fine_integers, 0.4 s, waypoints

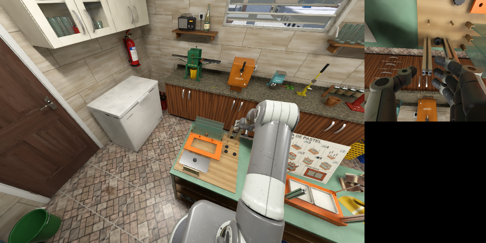R 811 -60 163, 44 -1 -90, 3 100 0, 37, tips 0 -31 176, 30 28 178, 0 29 178, -30 28 178. Base. Camera 17 184 934, 66 24 -72, 34 -94 0
81095,-6002,16345,429,26894,-109,3709,0,-3125,17625,3034,2829,17793,0,2914,17805,-3034,2793,17825,0,0,0

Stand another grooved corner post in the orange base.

81074,-5903,15532,435,26865,-109,3544,0,-2873,17629,3034,2634,17790,0,2697,17801,-3034,2559,17830,-1,0,1
